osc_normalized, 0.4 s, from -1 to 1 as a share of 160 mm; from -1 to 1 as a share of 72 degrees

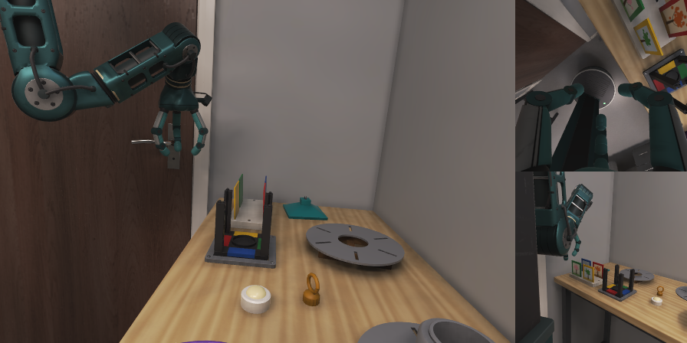R 367 87 181, 5 2 -100, -6 -100 -2, 60, tips 0 -39 152, 33 19 152, -33 19 152. Base. Camera 240 -643 275, 42 89 -19, 91 -41 7

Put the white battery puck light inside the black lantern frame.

[0.000, 0.000, 0.000, 0.000, 0.000, 0.000, 0.18, 0.000, 0.000, 0.000, 0.000, 0.000, 0.000, 0.000, 0.000, 0.000, 0.173, -0.012, -0.113]
